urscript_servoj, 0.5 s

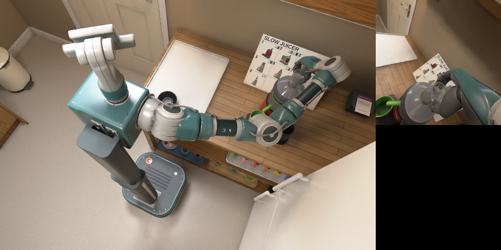R joints 54 61 -18 55 83 -89 -50, 561 -527 1193, -2 4 -100, 85 53 0, 41, tips 15 17 124, 24 74 126, 6 73 126, -10 43 56, -22 42 51. Torso joints 876. Base. Camera -212 -374 2151, 35 17 -92, 43 -90 0
servoj([0.9500, 1.0662, -0.3160, 0.9563, 1.4490, -1.5508, -0.8736])
rq_move(145)
set_thumb([0.015, 0.017, 0.124])
set_index([0.024, 0.074, 0.126])
set_middle([0.006, 0.073, 0.126])
set_ring([-0.010, 0.043, 0.056])
set_little([-0.022, 0.042, 0.051])
set_torso([0.876])
set_base([0.000, 0.000, 0.0000])

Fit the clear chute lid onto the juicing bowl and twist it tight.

servoj([0.8546, 1.0557, -0.2920, 0.9531, 1.4668, -1.4832, -0.9115])
rq_move(184)
set_thumb([0.017, 0.050, 0.114])
set_index([0.021, 0.056, 0.122])
set_middle([0.006, 0.057, 0.120])
set_little([-0.021, 0.042, 0.051])
set_base([0.000, 0.000, -0.0006])
